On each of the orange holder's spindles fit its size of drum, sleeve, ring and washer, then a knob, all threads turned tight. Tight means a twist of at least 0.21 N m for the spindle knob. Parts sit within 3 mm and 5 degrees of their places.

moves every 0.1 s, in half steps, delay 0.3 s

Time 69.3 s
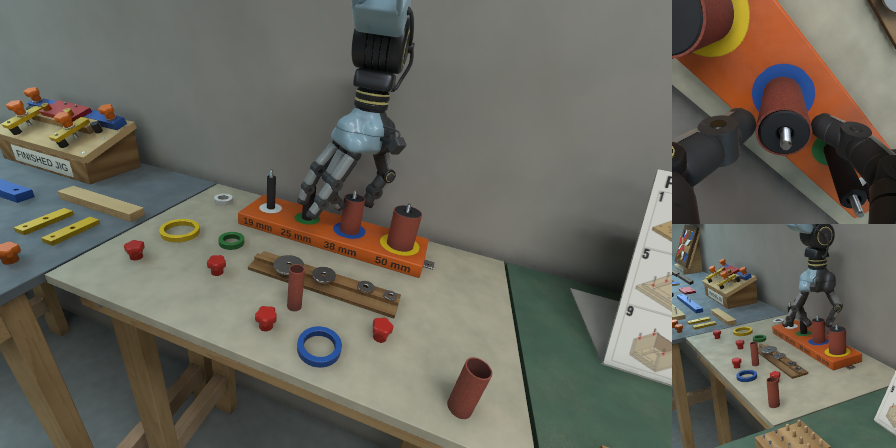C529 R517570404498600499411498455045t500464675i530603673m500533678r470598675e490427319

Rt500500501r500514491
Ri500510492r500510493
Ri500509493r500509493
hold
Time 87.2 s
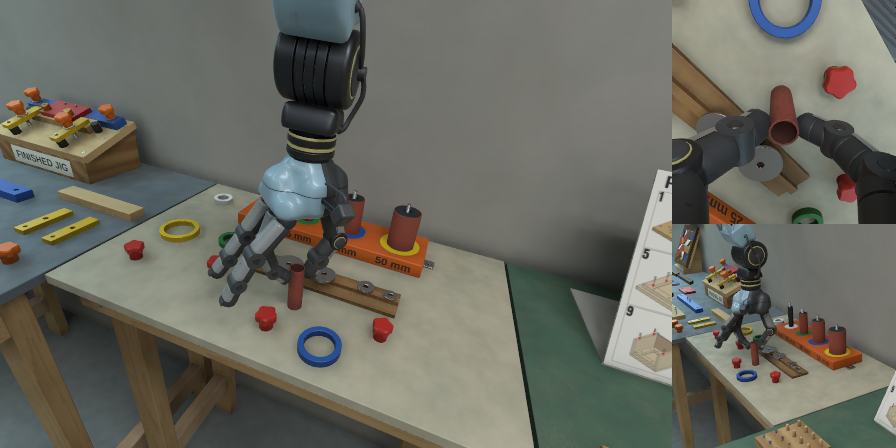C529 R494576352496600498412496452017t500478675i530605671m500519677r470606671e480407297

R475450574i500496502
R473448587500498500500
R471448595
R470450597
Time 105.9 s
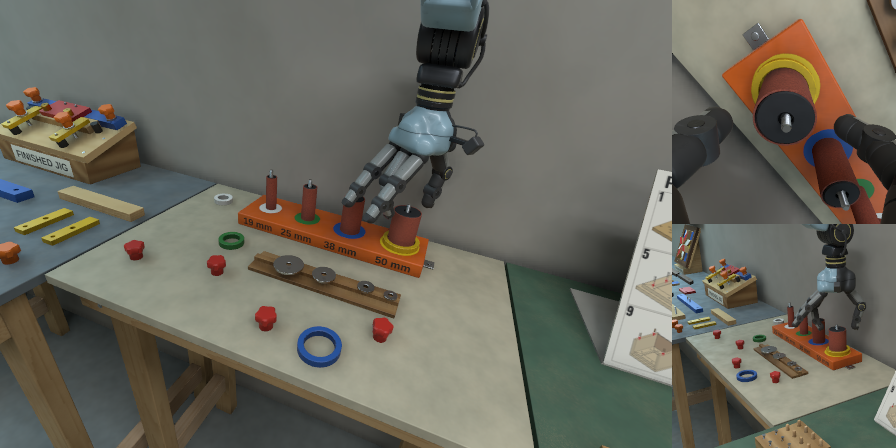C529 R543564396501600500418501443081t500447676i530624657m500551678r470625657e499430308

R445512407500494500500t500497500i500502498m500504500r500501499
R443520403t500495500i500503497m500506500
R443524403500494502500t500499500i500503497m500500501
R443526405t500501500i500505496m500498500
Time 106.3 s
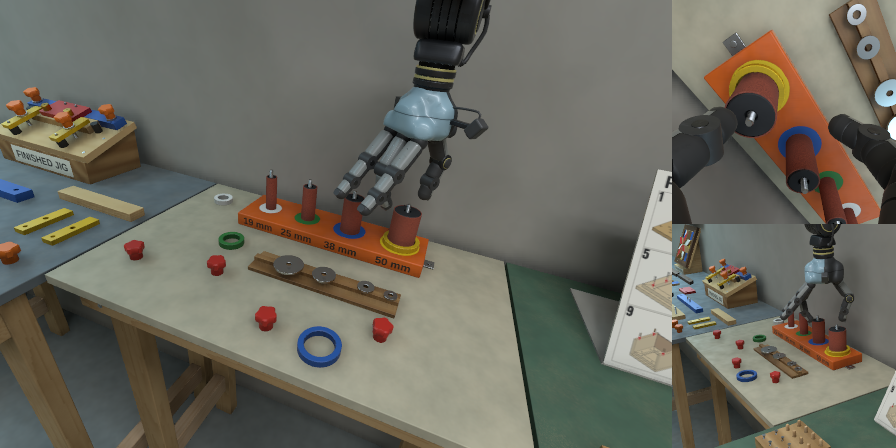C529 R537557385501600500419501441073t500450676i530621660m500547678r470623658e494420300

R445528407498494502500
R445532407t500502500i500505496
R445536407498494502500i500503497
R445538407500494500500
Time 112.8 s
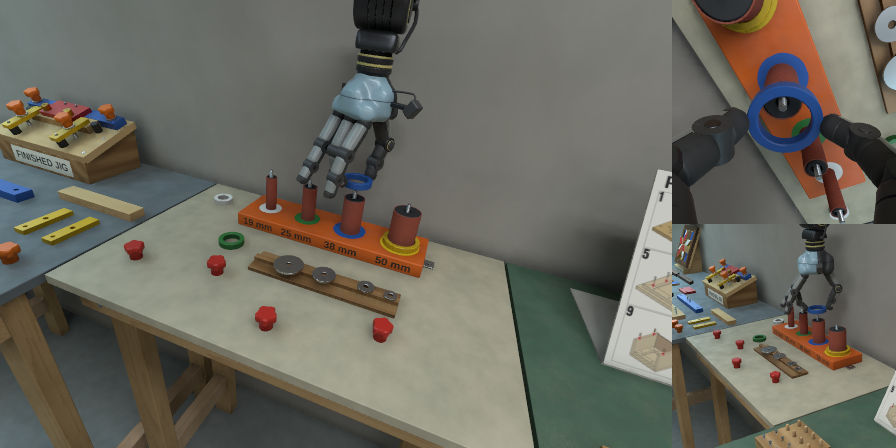C529 R517556404499600500427500432056t500460676i530595676m500539678r470607671e489422312

R500512500
R500522500
R502530502
R502530502
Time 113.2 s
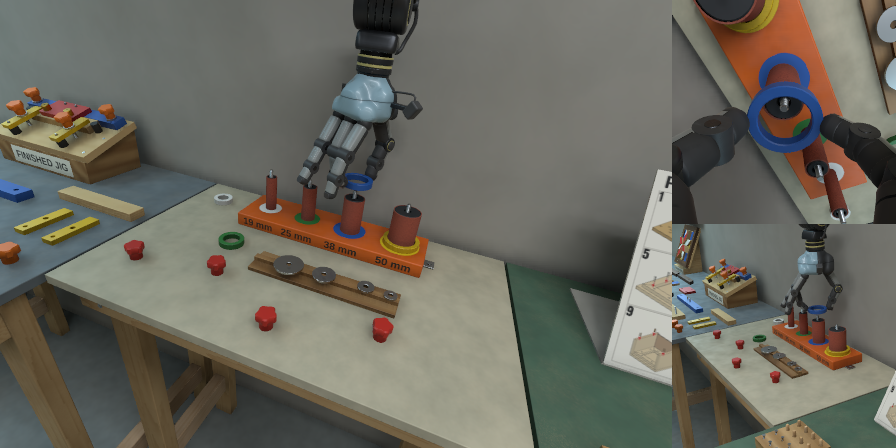C529 R517556404500600500427500432056t500460676i530595676m500539678r470607671e489421312

R500526500
R498520500
R498516500
R500514500
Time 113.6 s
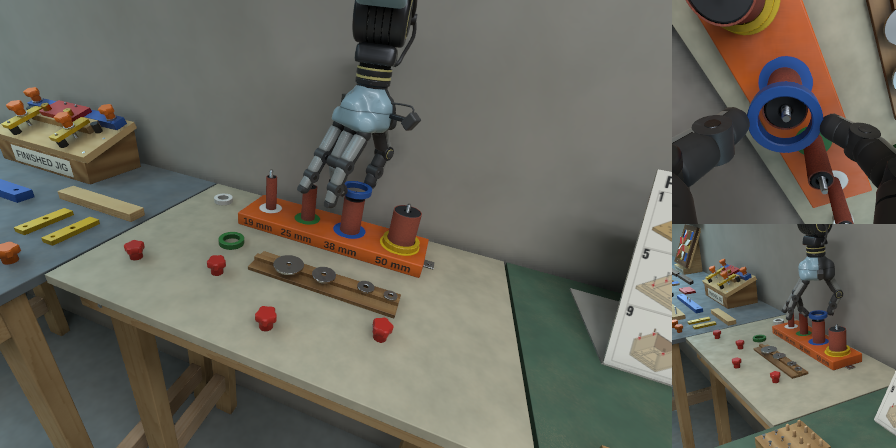C529 R517561404500600500427500432056t500460676i530595676m500539678r470607671e490424314

R500510500
hold
hold
hold
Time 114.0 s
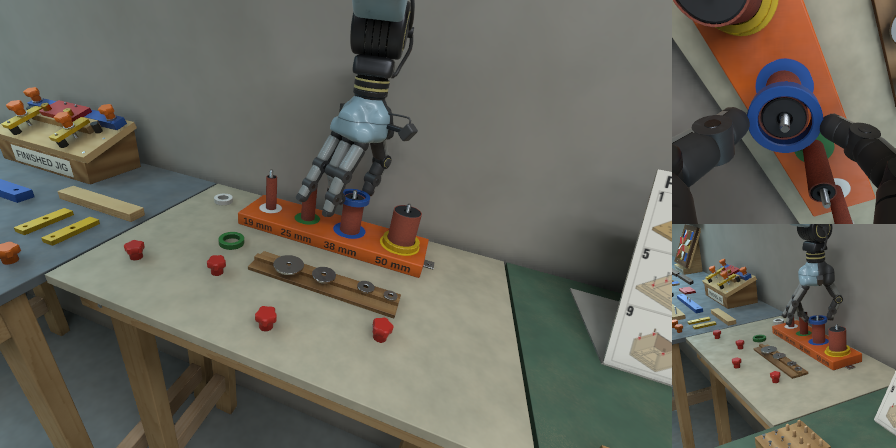C529 R517565404500600500427500432056t500460676i530595676m500539678r470607671e491426315

R500516500
R502534500
R500552500
R500558500
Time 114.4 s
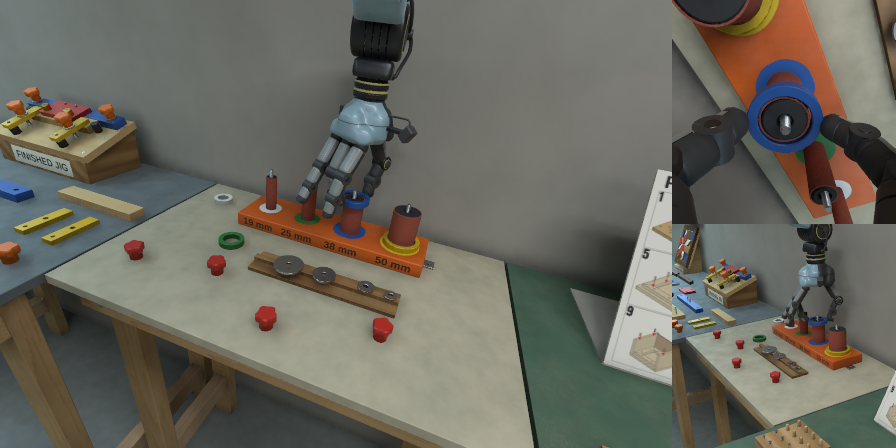C529 R517565404500600500427500432056t500460676i530595676m500539678r470607671e491426315

R500556500
R500548500
R500532500500500498500
R498520500t500506499m500491499
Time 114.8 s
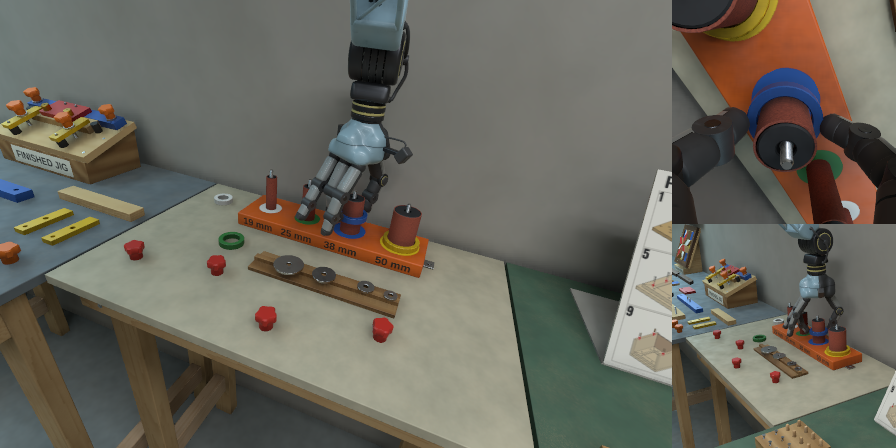C529 R517576404500600500427500432056t500460676i530595676m500539678r470607671e494430318

Rt500502500m500497500
Rt500499500m500501500
hold
Rt500499500m500501500
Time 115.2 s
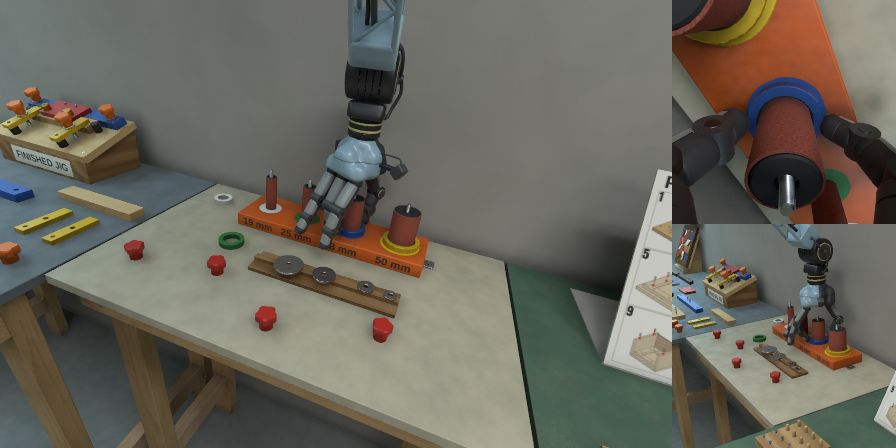C529 R517582405500600500427500432056t500460676i530595676m500539678r470607671e495434321

Rt500499500m500501500
Rt500497500m500504500
Rt500492499i500510495m500508500r500506496
Rt500490499i500517491m500510500r500511492
Rt500493500i500517490m500510501r500509493
Rt500498500i500515490m500508501
Ri500511492r500507494
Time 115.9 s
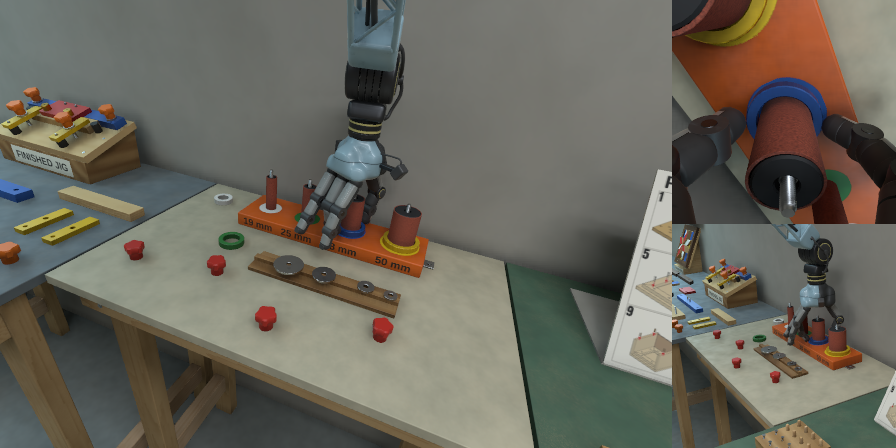C529 R517582405500600500427500432061t500457676i530595676m500541677r470607671e495434321

Ri500511491r500508493
Rr500507494
Ri500504496
Ri500505496m500502500r500502498
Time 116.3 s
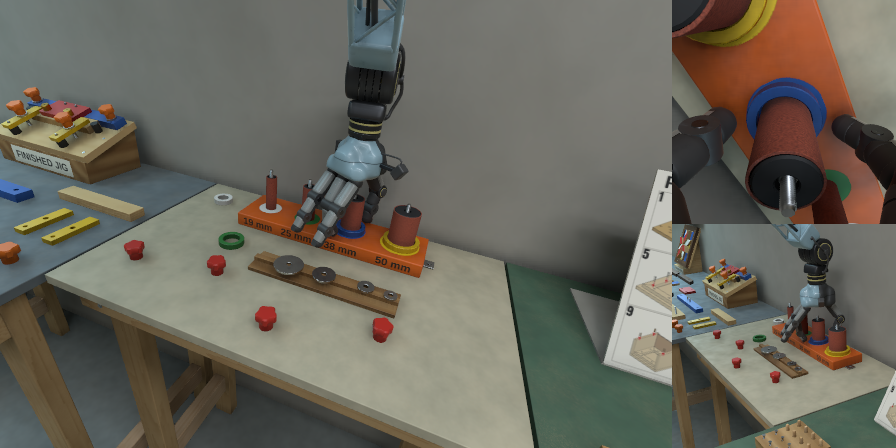C529 R517582405500600500427500432077t500450676i530617664m500550678r470617663e495434321

Rm500501501
hold
R500492500i500501499
R500472500m500500501
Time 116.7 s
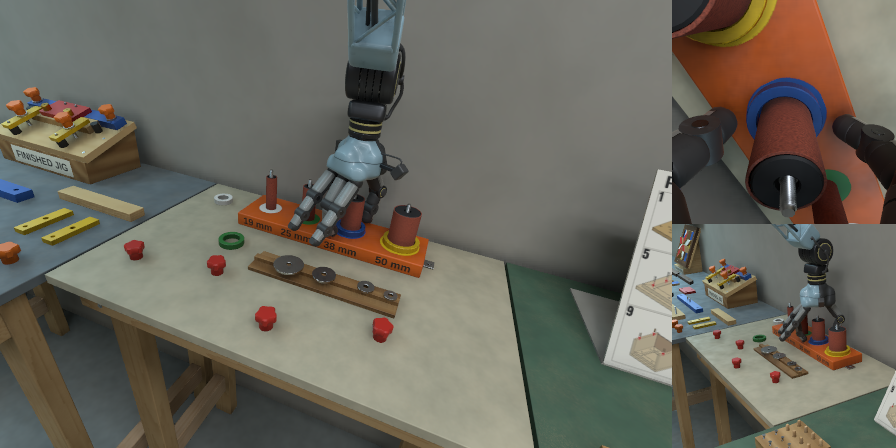C529 R517582405500600500427500432077t500450676i530621660m500550678r470624658e495435321

R500442500m500498500
R498414500m500496499
R498402500t500503500m500498499
R498406500t500505500m500495499
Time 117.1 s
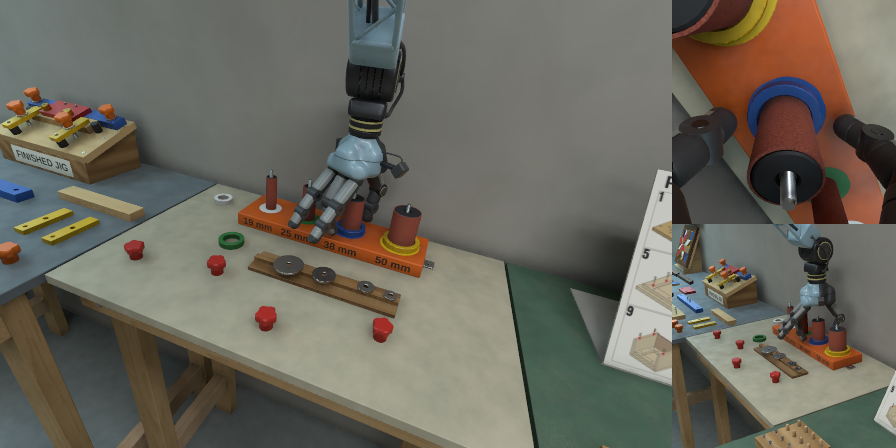C529 R517580405500600500427500432077t500450676i530625657m500551679r470624657e495433320

R484426496500502502500m500495500
R459454491500506502500t500504500m500495500
R427480485500508500500t500502500m500498500
R402498480498510500500t500505499i500497503m500494499r500497503
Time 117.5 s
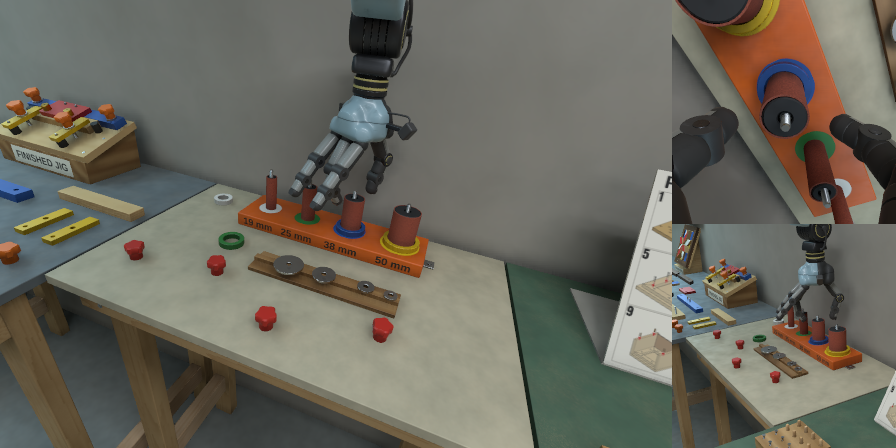C529 R517562404501600501427501432072t500452676i530625657m500547678r470624657e490424314

R390508479498512500500t500504500
R390518479500512500500t500501500i500499501m500499500r500499501
R390526477500512500500i500502498r500502498
R392532477500512502500
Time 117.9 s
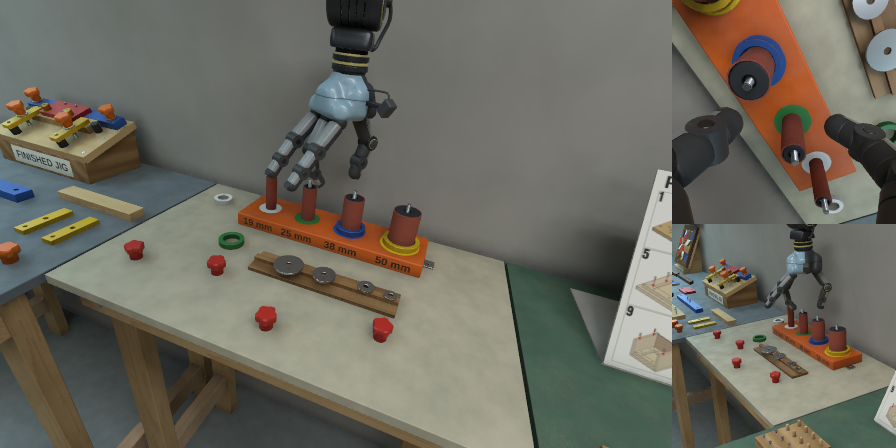C529 R507556402501600501424501435065t500455676i530625657m500543678r470624657e482415312

R394538479500512502500
R398546480500512502500
R406554481500512500500i500503497
R417564484500512500500
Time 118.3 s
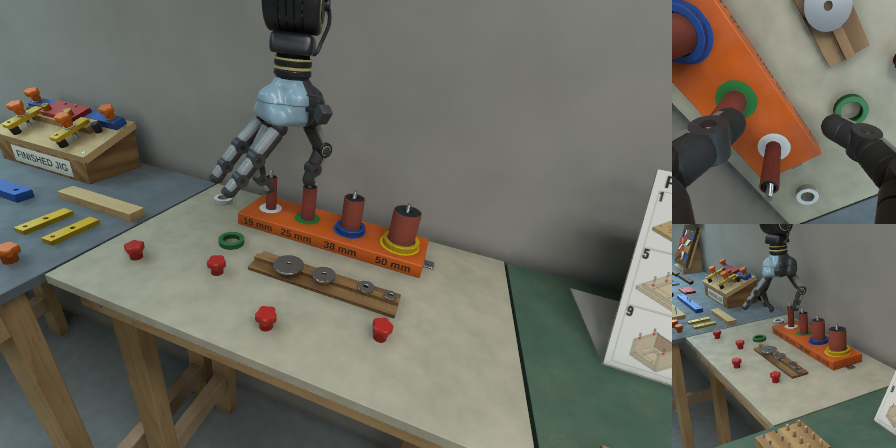C529 R482561397501600501418501443061t500457676i530623659m500541678r470624657e472409315

R441566487500510500500
R467558492500508502500
R486538496
R496518500500502500500
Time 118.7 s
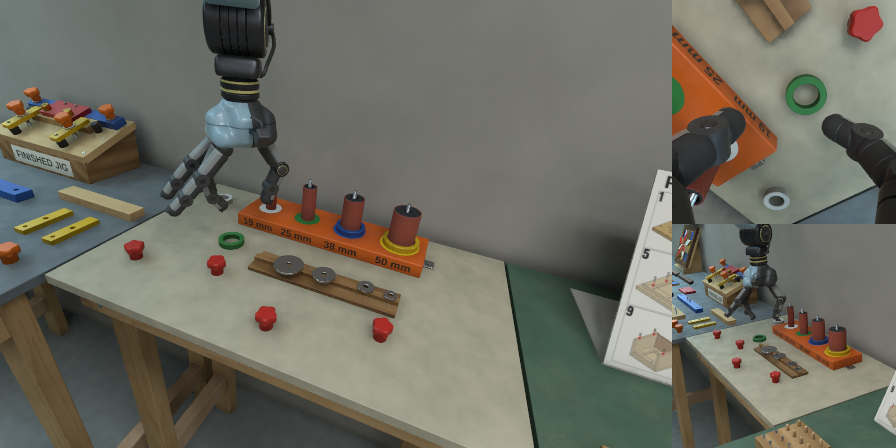C529 R463571393501600501413501450061t500457676i530623659m500541678r470625657e464409323

hold
hold
hold
R502518500
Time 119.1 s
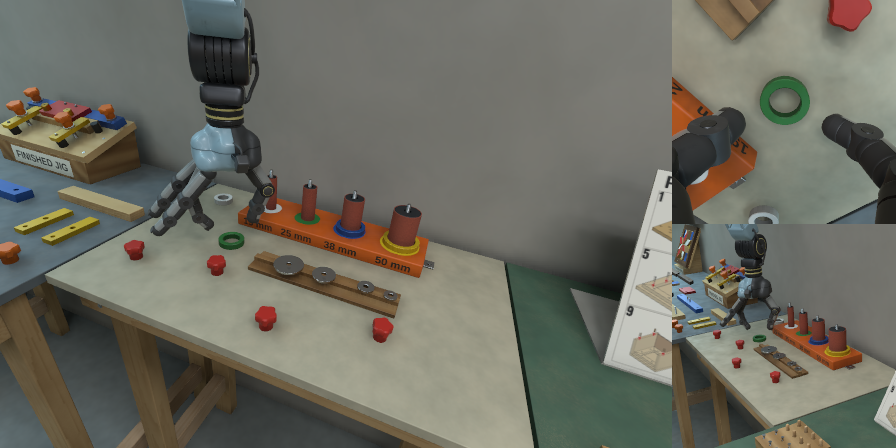C529 R458580392500600500411500454061t500457676i530622659m500541678r470625657e462413329

R500534498
R500524498500500502500
R500502500
R500504498500500500500
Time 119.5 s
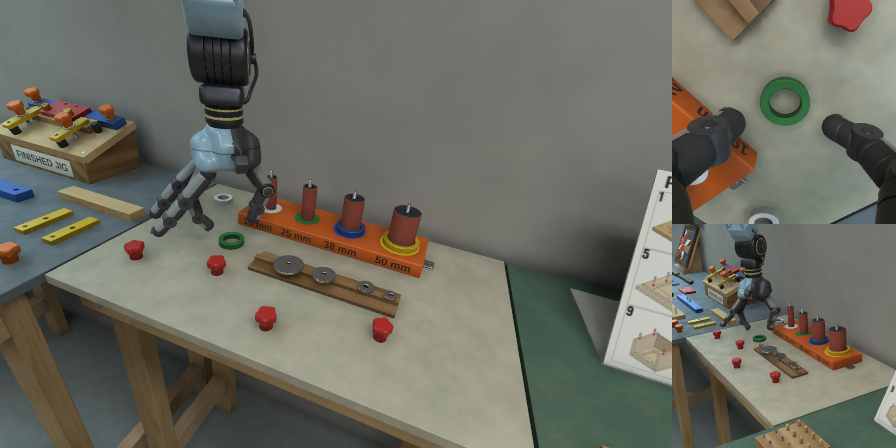C529 R458581392501600500411501454061t500457676i530622659m500541678r470625657e462413330

R500526500
R500534502
R500526500
R498512500
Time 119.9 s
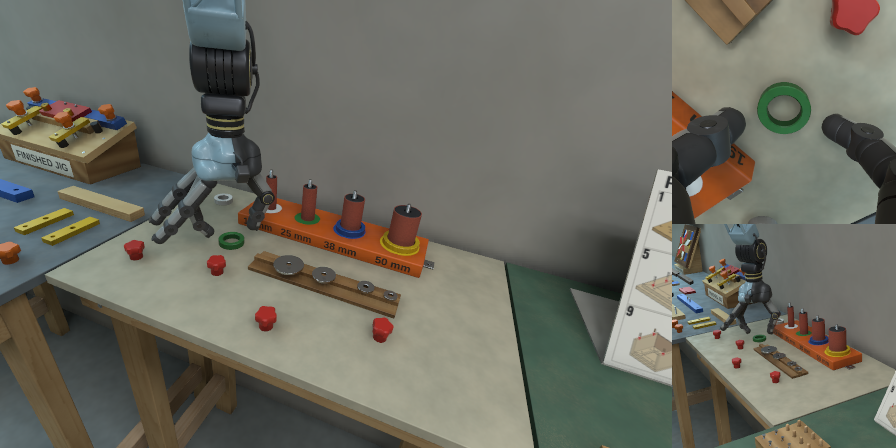C529 R458584392500600500411500454061t500457676i530622659m500541678r470625657e463415332

hold
Rm500501501
Rt500503500i500502498m500497501
Rt500507500m500494501
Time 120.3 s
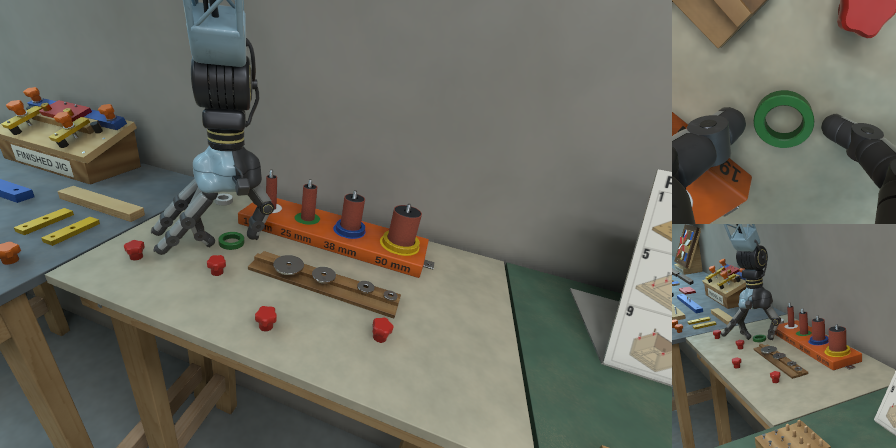C529 R458589392500600500411500454060t500457676i530622659m500541677r470625657e464418336

Rt500510500m500490500
Rt500511500m500488500
R502504500t500501500m500499500
Rt500503499i500502498m500495499r500498502
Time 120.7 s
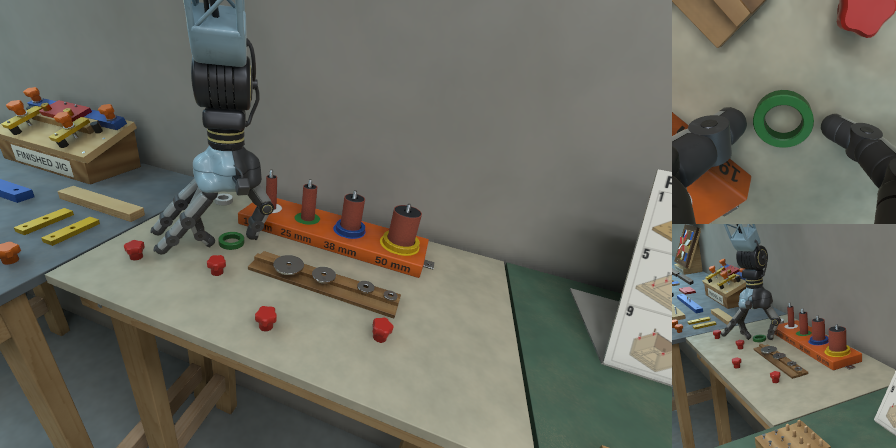C529 R458589392500600500411500454058t500459676i530622660m500540678r470625657e464419335

Rt500506499i500498501m500491498r500494506
Rt500507498i500494505m500488497r500493506
Ri500492506m500489498r500492506
Rt500508498i500494504m500489498r500492506
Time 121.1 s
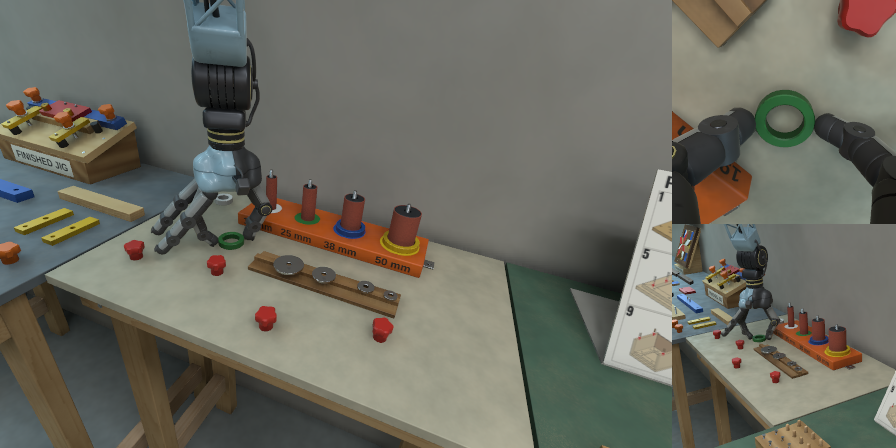C529 R458589392500600500411500454047t500465676i530621660m500535678r470625657e464419335

Ri500495503r500492506
Ri500499501r500492505
Ri500502499r500492505
R500500498r500492505
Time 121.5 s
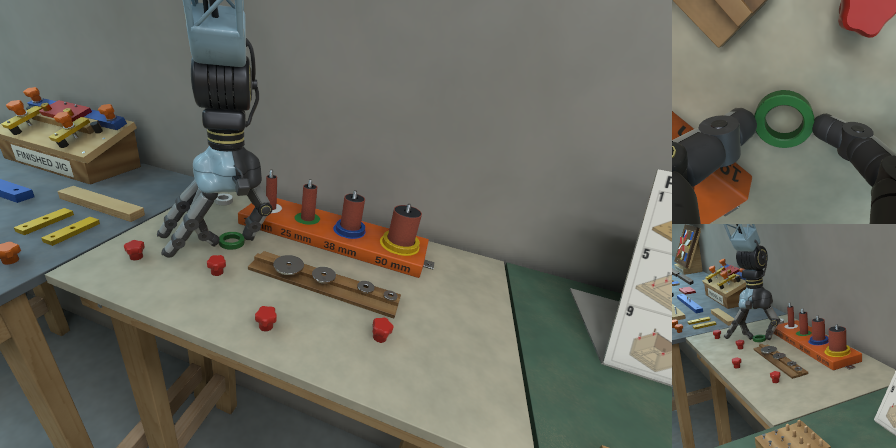C529 R458589392500600500411500454044t500466675i530610669m500533677r470616664e464418336

R500492498r500492505
R502478500r500492505
R509456505500498500500
R521436513500496500500
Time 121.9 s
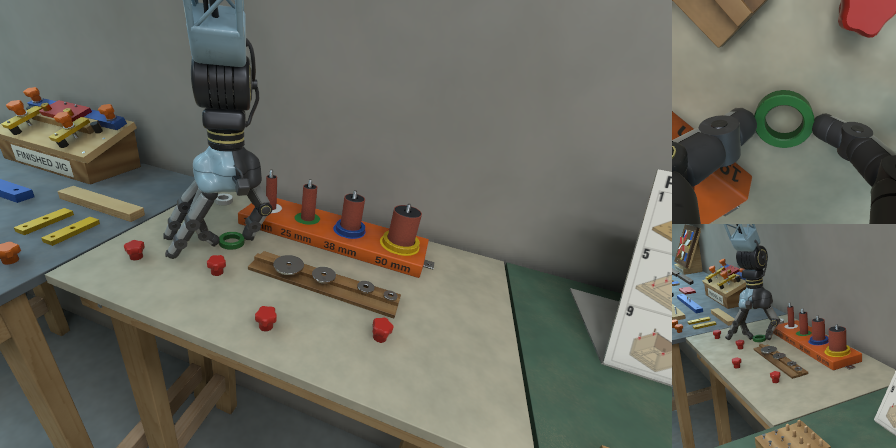C529 R458589392500600500411500454043t500466675i530608671m500533677r470606670e464418335

R542422521500494500500
R557416531500494500500
R568416538500494500500
R573420543500492502500
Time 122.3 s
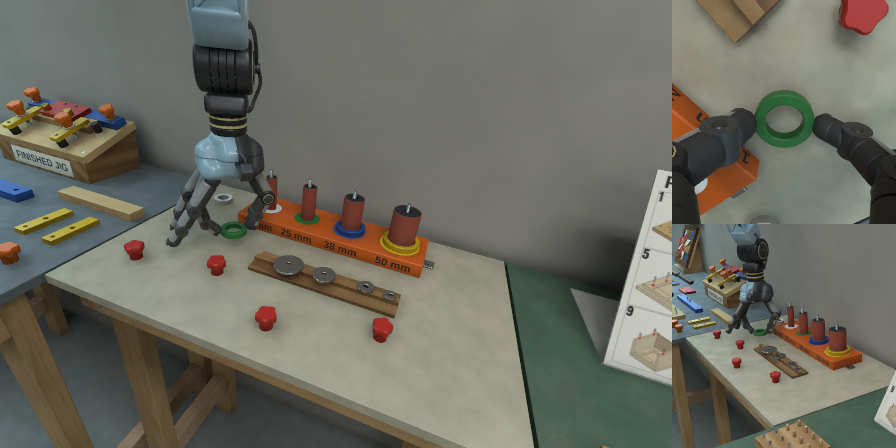C529 R460582393500600500412500452043t500466675i530608670m500533677r470599675e464414330

R579426546500492502500
R585434546500494500500
R583448546500494500500
R575466543500494500500
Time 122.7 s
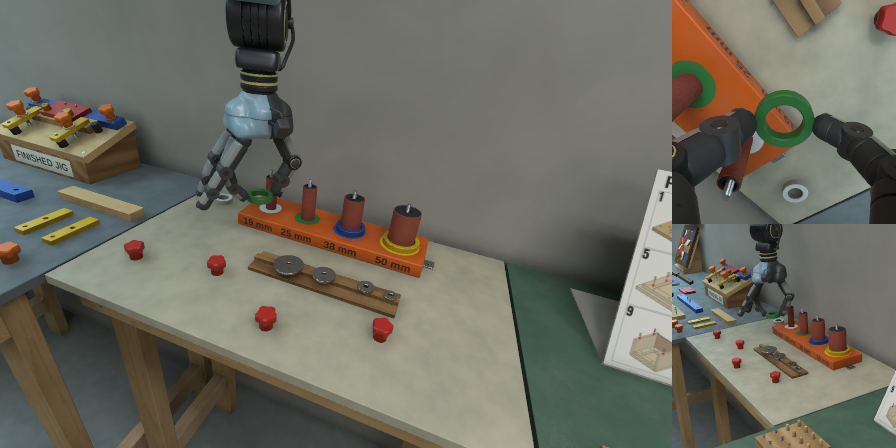C529 R473565400500600500414500448043t500466675i530608670m500533678r470598675e469411320

R559494531500496500500
R536514520500496498500
R513516510
R504508502
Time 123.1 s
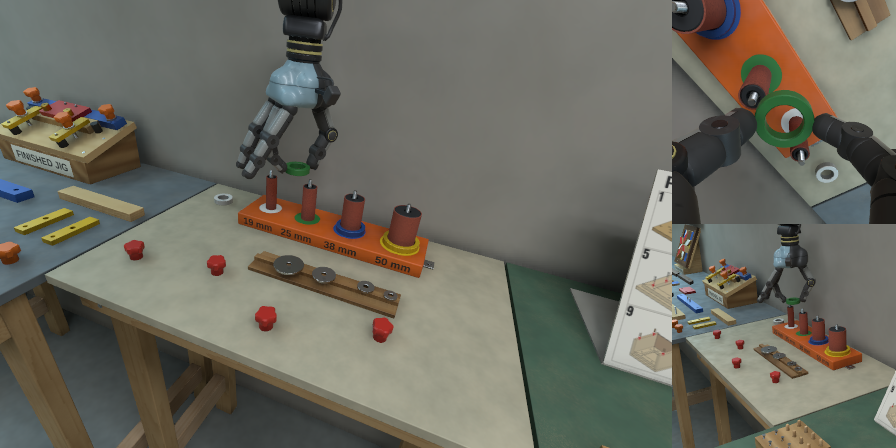C529 R489554409500600500417500444043t500466675i530608670m500533678r470598675e476414318

hold
hold
hold
R498510502
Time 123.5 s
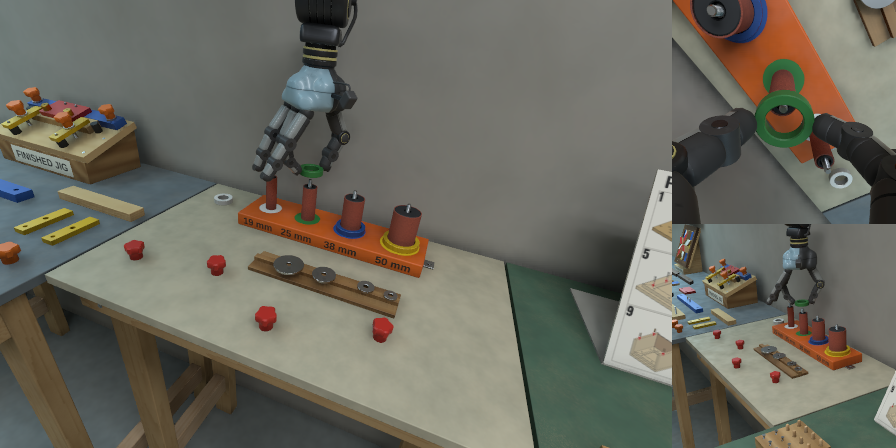C529 R494556412500600500418500443043t500466675i530608670m500533678r470598675e478417320

R498520504
R500528504
R500530502
R500526498
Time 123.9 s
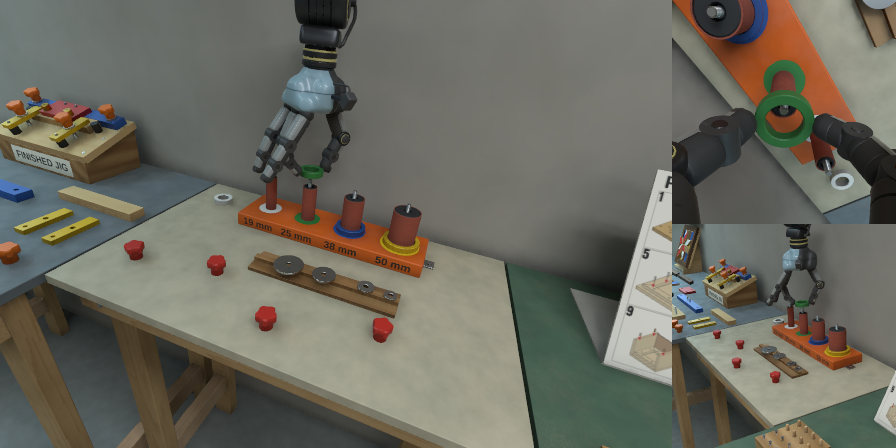C529 R494557412500600500418500443043t500466675i530608670m500533678r470598675e478417320

R500520500
R500516500
R500516500
hold
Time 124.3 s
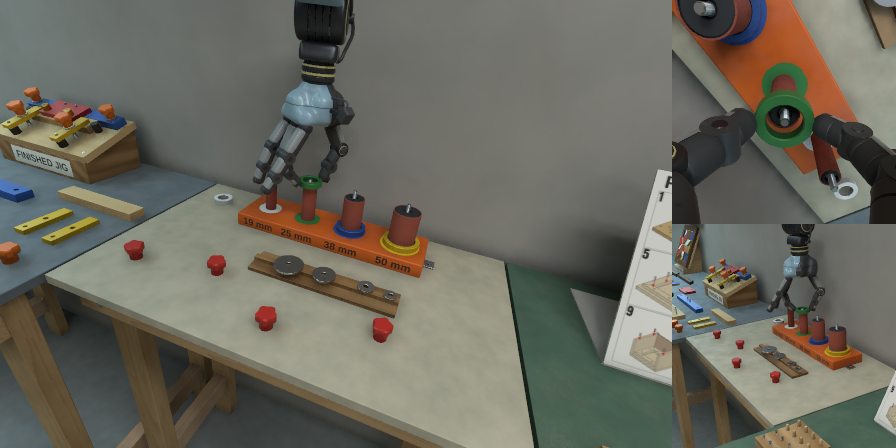C529 R494563412500600500418500443043t500466675i530608670m500533678r470598675e479420323

hold
hold
hold
hold
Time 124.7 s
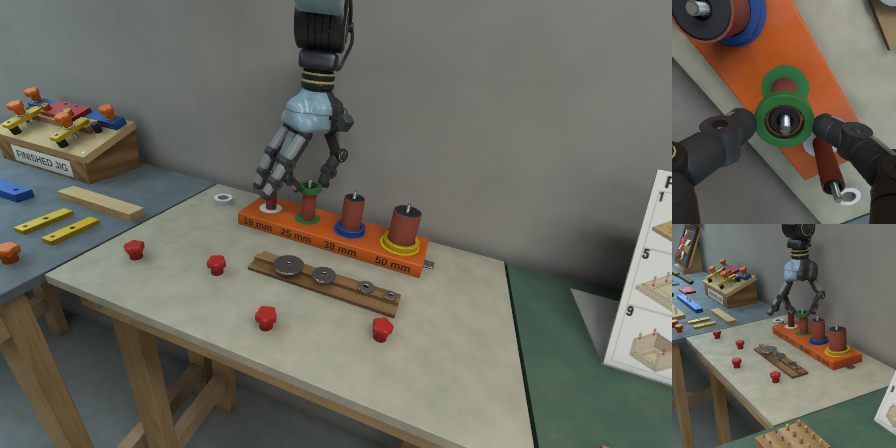C529 R494565412500600500418500443043t500466675i530608670m500533678r470598675e480422324

R500518500
R500534500
R500552500
R500556500
R500556498
R502548500e516528516
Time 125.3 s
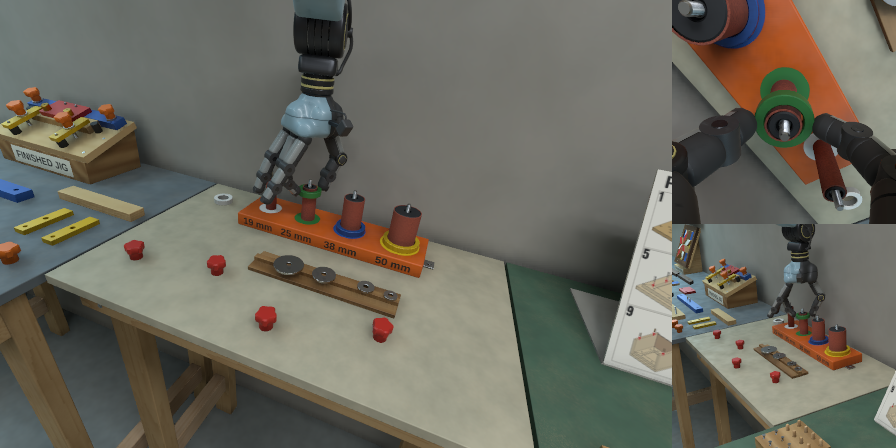C529 R494568412500600500418500443043t500466675i530608670m500533678r470598675e481423325

R500532500
R498520500t500506499m500492498
Rt500502500m500497500
Rt500499500m500501500
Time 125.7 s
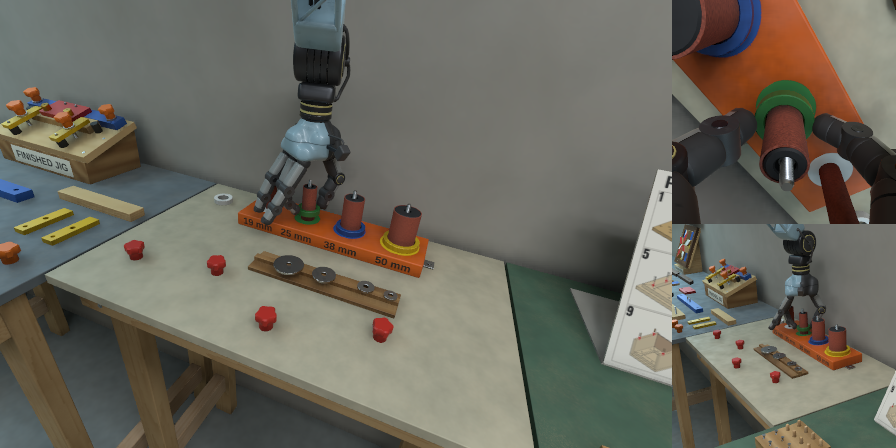C529 R494579412500600500418500443043t500466675i530608670m500533678r470598675e484429330

R500500500
Rt500499500m500501500
Rt500499500m500501500
Rt500497500m500503500
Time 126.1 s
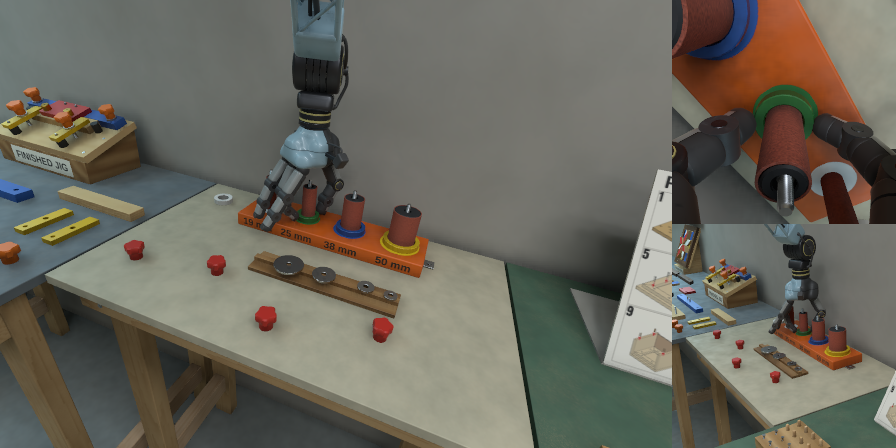C529 R494582412500600500418500443046t500465676i530608670m500534678r470598675e484431330

Rt500493500i500505496m500507500r500509495
Rt500493500i500508494m500509500r500515491
Rt500495500i500508494m500508500r500515490
Ri500511491m500506500r500513491
Ri500509492m500504501r500512491
Ri500507494r500510492
Ri500504496
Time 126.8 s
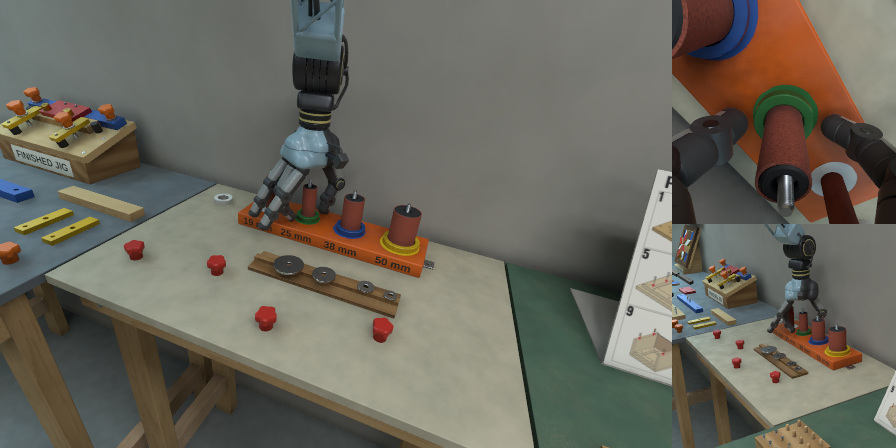C529 R494582412500600500418500443060t500458676i530615665m500541677r470611668e484431330

Rm500501501r500503497
Ri500501499m500500501r500504497
Rm500499500
Rm500499500r500503497
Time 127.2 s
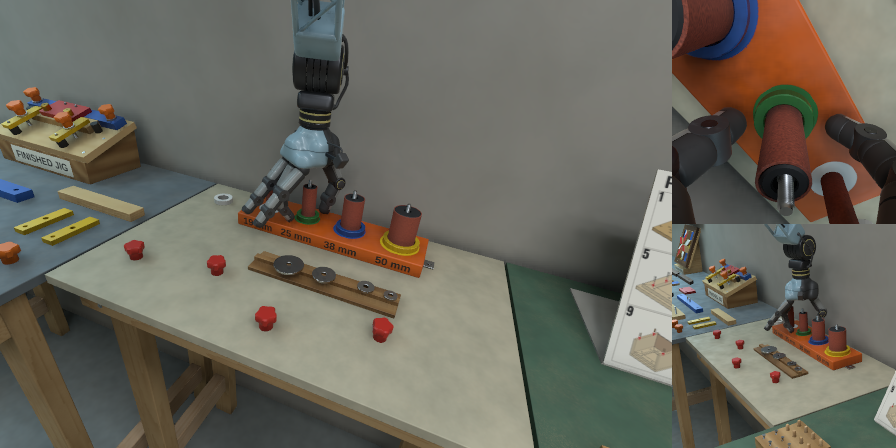C529 R494582412500600500418500443063t500458676i530623658m500544678r470622660e484431330

R500492500m500499500
R500474500m500498500
R500446500m500498500
R500418500m500498500
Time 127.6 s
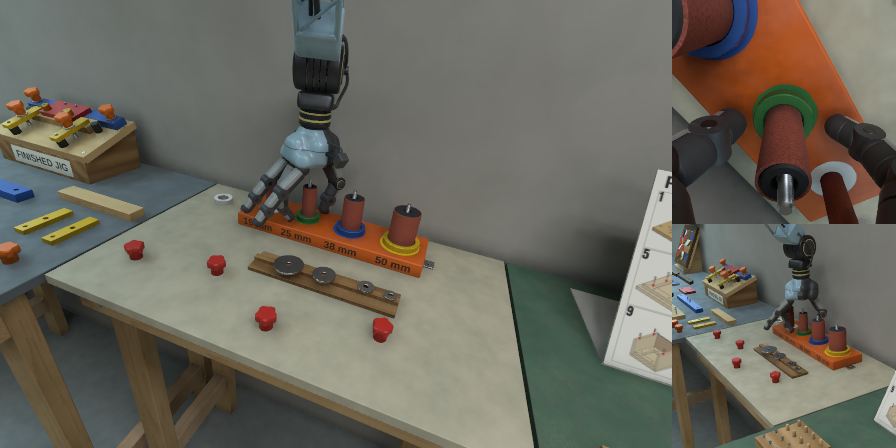C529 R494582412500600500418500443063t500458676i530624657m500544678r470624657e484431330

R500404500t500502500m500497500
R498406500m500497499r500499501
R487426505t500505500i500496504m500492499r500495504
R470454515500502502500t500500501i500501500m500499500r500501500
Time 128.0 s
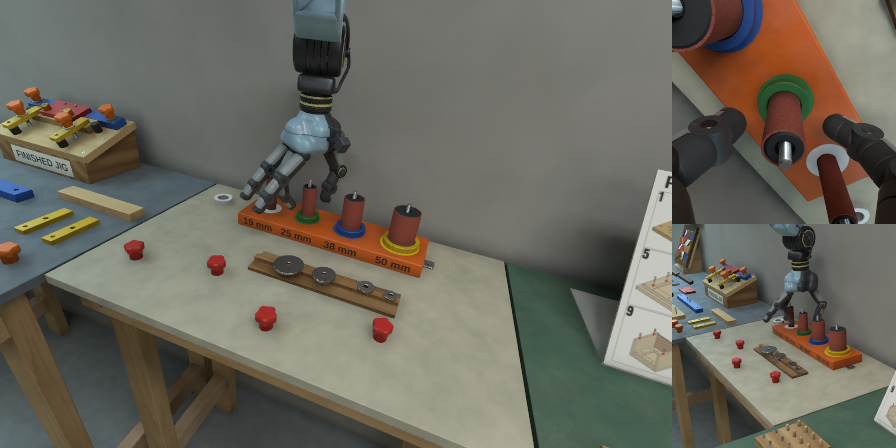C529 R494572412500600500418500443061t500458676i530624657m500542678r470625657e482425326

R445482526t500503500i500499501m500496500r500499500
R421504535498504500500t500499500i500501499m500502500r500503498
R404516541500504500500t500497500i500502498m500504500
R400526544500504500500
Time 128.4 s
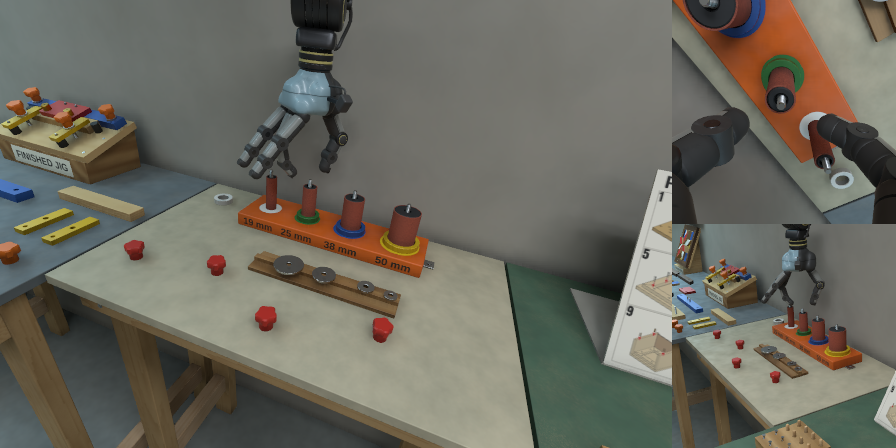C529 R491557413500600501418501443053t500460676i530623658m500536678r470622659e478418321

R402532543500504500500t500499500m500501500
R404536545500504500500t500501500
R404538543500504500500
R406544541500504500500
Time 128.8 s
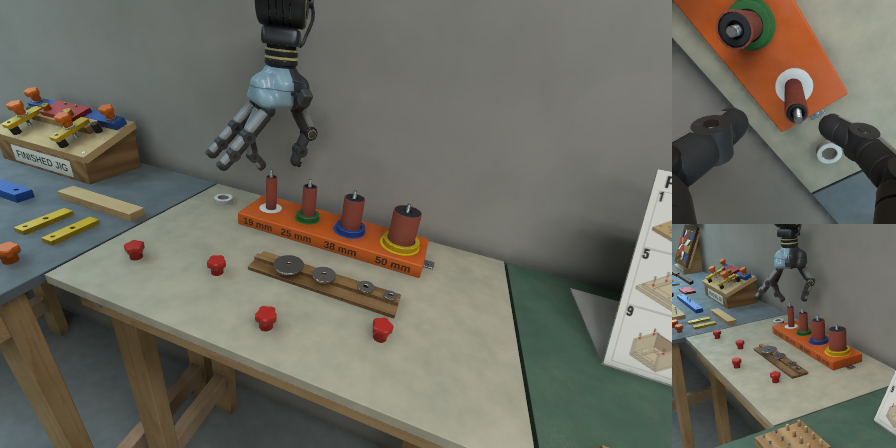C529 R474559421500600500416500445058t500459676i530623659m500539678r470625657e471418329

R413550538502504500500
R419554537502504500500
R438554527
R462548518500502500500
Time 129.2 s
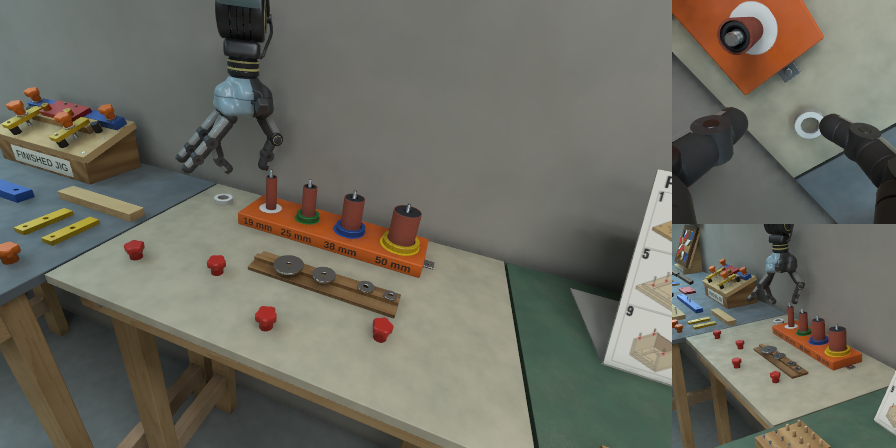C529 R455567429500600499414500448057t500459676i530623658m500539678r470624658e463423341

R481534510
hold
hold
hold
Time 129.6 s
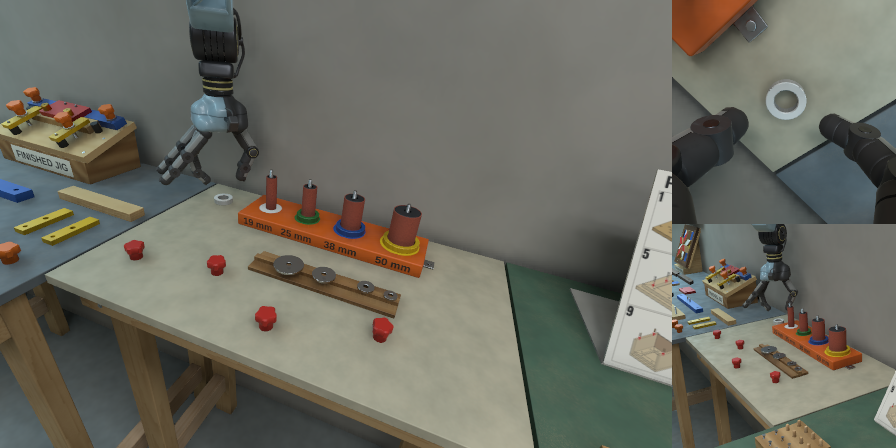C529 R442578435500600499413500450057t500459676i530623658m500539678r470624658e457430351

hold
R502514496
R505530495
R505540495
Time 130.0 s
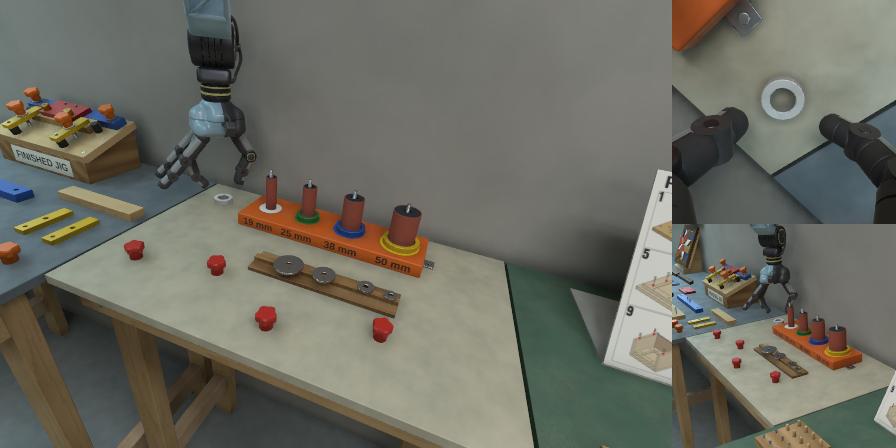C529 R441580436500600500413500450057t500459676i530623658m500539678r470624658e456431352

R502540500
R500534500
R500526500
R500512500
